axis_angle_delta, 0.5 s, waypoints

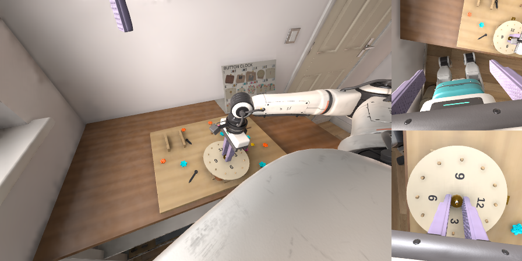R 319 -354 67, 0 0 -100, 94 -35 0, 22. L 340 -29 531, 0 0 -100, 0 -100 0, 128. Base. Camera 135 -49 542, 57 -43 -70, -60 -80 0

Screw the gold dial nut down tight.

right position: 0.1 0.0 -0.1; rotation: 0.00 0.00 -1.00 59.4; gripper: 1.4
left position: 0.0 0.0 0.0
base: 0.0 0.0 0.0
